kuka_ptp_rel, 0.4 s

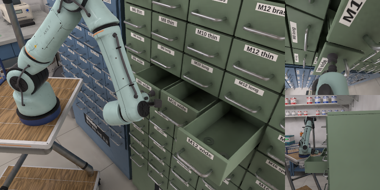R joints 6 36 -25 117 98 91 -94, 748 -76 74, 54 82 -17, 40 -43 -81, 40. Camera 752 -784 580, -5 81 -59, 100 7 0

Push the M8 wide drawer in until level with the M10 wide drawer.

PTP_REL {A1 -0.41, A2 0.14, A3 0.38, A4 -0.43, A5 0.56, A6 -0.56, A7 0.31}
